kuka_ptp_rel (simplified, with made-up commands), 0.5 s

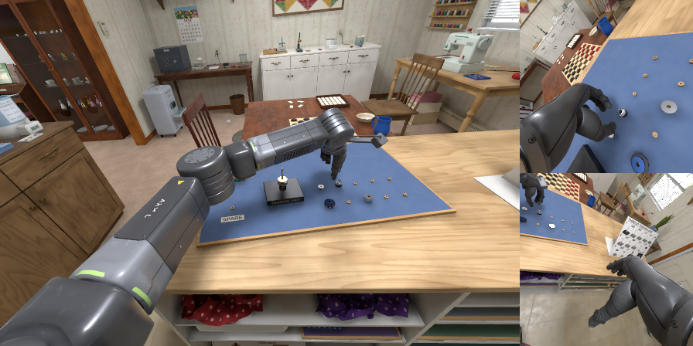R joints 9 130 28 120 111 -62 47, 429 -264 300, 0 0 -100, 100 0 0, 96, tips 15 -12 123, 21 106 124, 4 106 125, -13 107 122, -28 104 102. L joints 96 21 -82 62 57 -71 50, 725 149 78, -1 0 -100, -99 -12 1, 29, tips 15 -26 124, 23 -70 125, 6 -71 125, -10 -40 65, -21 -39 59. Torso joints 190. Base. Head 31 29. Camera 161 53 491, 66 46 -60, 52 -85 -8

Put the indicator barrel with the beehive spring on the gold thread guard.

R: PTP_REL {A1 0.01, A2 0.05, A3 0.03, A4 0.03, A5 0.01, A6 0.00, A7 0.05}
L: PTP_REL {A1 -0.79, A2 -2.53, A3 -0.01, A4 -3.39, A5 -0.66, A6 1.50, A7 -0.31}
L: GRIP(27.1)
L: SET_thumb({thumb_x 0.0, thumb_y 3.3, thumb_z 1.2})
L: SET_index({index_x 0.0, index_y 0.9, index_z 0.7})
L: SET_middle({middle_x -0.1, middle_y 1.0, middle_z 1.4})
L: SET_ring({ring_x 0.0, ring_y 0.3, ring_z 2.1})
L: SET_little({little_x 0.5, little_y 0.1, little_z 1.5})
